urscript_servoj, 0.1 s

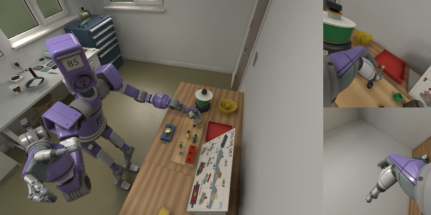R joints 82 42 23 131 22 -99 98, 410 -428 628, 97 20 16, 19 -98 8, 96, tips 15 -12 123, 21 106 124, 4 106 125, -13 107 122. L joints 44 30 -14 83 17 -38 85, 665 283 59, 62 -53 -57, -65 -76 1, 12, tips 15 -28 125, 15 -66 125, 7 -44 74, -10 -40 66. Torso joints 468. Base. Camera 728 -493 1009, -28 63 -72, 94 34 -7
servoj([1.4329, 0.7416, 0.3977, 2.2891, 0.3782, -1.7301, 1.7057]) # right
rq_move(0) # right
set_thumb([0.015, -0.012, 0.123]) # right
set_index([0.021, 0.106, 0.124]) # right
set_middle([0.004, 0.106, 0.125]) # right
set_ring([-0.013, 0.107, 0.122]) # right
servoj([0.7655, 0.5236, -0.2499, 1.4543, 0.3032, -0.6676, 1.4885]) # left
rq_move(223) # left
set_thumb([0.015, -0.028, 0.125]) # left
set_index([0.015, -0.066, 0.125]) # left
set_middle([0.007, -0.044, 0.074]) # left
set_ring([-0.010, -0.040, 0.066]) # left
set_torso([0.468])
set_base([0.000, 0.000, 0.0000])

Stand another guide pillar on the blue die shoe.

servoj([0.7814, 0.4975, -0.2580, 1.4157, 0.2823, -0.6498, 1.4853]) # left
set_thumb([0.015, -0.027, 0.125]) # left
